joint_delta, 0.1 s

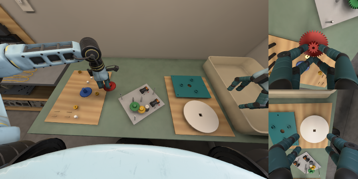R joints 126 102 -100 125 -81 114 26, 311 -414 1039, 0 0 -100, -100 0 0, 64, tips 19 -40 131, 19 40 131, -19 40 131, -19 -40 131. L joints 104 52 -106 117 -85 83 -102, 422 181 932, 0 1 -100, -97 -25 -1, 20, tips 18 18 130, 19 -18 131, -19 -5 131, -19 6 131. Torso joints 663. Base. Camera 123 3 1350, 55 2 -84, 4 -100 0

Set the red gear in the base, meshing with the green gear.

R500501500500500499499501t500500499i500500500m500500500r500500500 L490374520498515483484485t500486495i500523490m500524485r500476486 B500500500
